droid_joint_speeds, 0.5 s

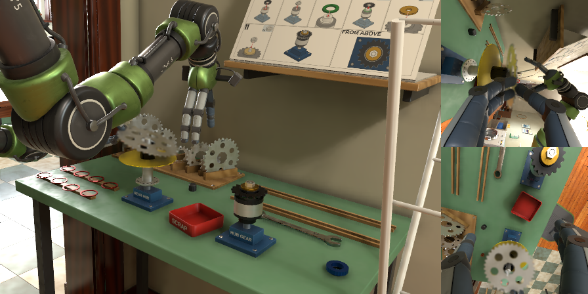R joints -23 21 99 10 -81 167, 584 12 200, 0 0 -100, -79 -61 0, 126, tips 0 -75 146, 12 74 147, -12 74 147. L joints 29 -14 87 128 -86 66, 474 190 165, 72 -68 -9, 7 -6 100, 0, tips 0 8 144, 12 -5 145, -12 -5 145. Torso joints 733. Base. Camera 50 -757 435, 58 76 -28, 80 -60 5

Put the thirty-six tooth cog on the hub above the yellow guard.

[0.00, 0.00, 0.00, 0.00, 0.00, 0.00, 0.00, 0.000, 0.000, 0.000, 0.000, 0.000, 0.000, 0.000, 0.000, 0.000, -0.02, 0.03, -0.14, 0.10, -0.07, -0.10, 1.00, 0.000, 0.000, 0.000, 0.000, 0.000, 0.000, 0.000, 0.000, 0.000, 0.000, 0.000, 0.000, 0.000]
